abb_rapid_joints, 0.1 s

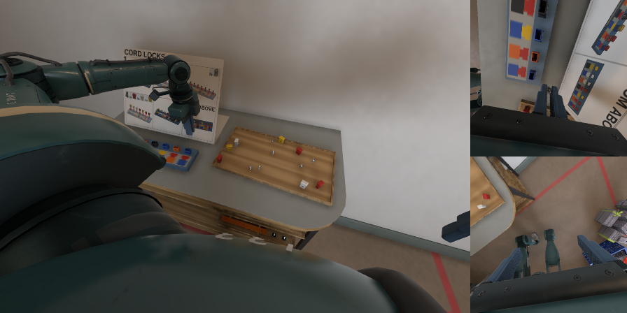R joints 98 50 -76 125 -74 103 -103, 343 -176 1032, 0 0 -100, 0 -100 0, 110. L joints 64 87 -74 100 87 -81 -54, 377 491 861, 0 -1 -100, 92 40 0, 8. Torso joints 354. Base. Head 40 48. Camera 90 50 1280, 52 43 -74, 64 -77 0
T_ROB_R: MoveAbsJ [98.4,50.4,-76.1,124.9,-73.6,103.3,-102.9], vmax, fine, tool0;
T_ROB_R: g_MoveTo 110.0;
T_ROB_L: MoveAbsJ [64.4,87.1,-74.2,99.7,87.5,-80.5,-54.1], vmax, fine, tool0;
T_ROB_L: g_MoveTo 7.6;
Set_torso [354.2];
Set_base [0.0,0.0,0.0];
Set_head [39.6,48.0];

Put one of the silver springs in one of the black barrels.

T_ROB_L: MoveAbsJ [62.0,94.3,-74.9,96.1,91.0,-77.2,-64.7], vmax, fine, tool0;
T_ROB_L: g_MoveTo 0.4;
